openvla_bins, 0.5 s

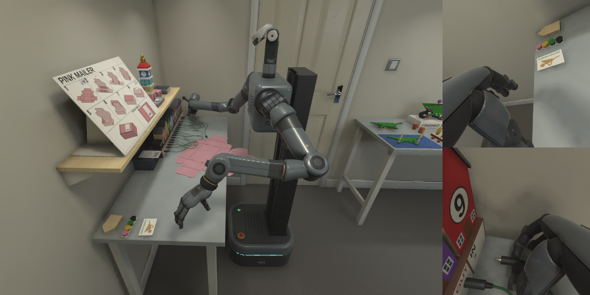R -279 -278 1871, -43 79 44, 26 -35 90, 0, tips 16 34 107, 25 54 109, 6 45 64, -14 43 56. L -105 248 807, 0 86 51, 89 -24 40, 96, tips 17 13 122, 29 -106 123, 6 -107 125, -18 -107 121. Base. Camera 743, 0 -86 -51

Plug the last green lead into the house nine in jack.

126 130 129 128 128 128 0 128 123 131 129 132 131 128 128 128 128 128 128 128 128 128 128 128 128 255 128 128 128 128 128 128 128 128 128 128 128 128 128 128 128
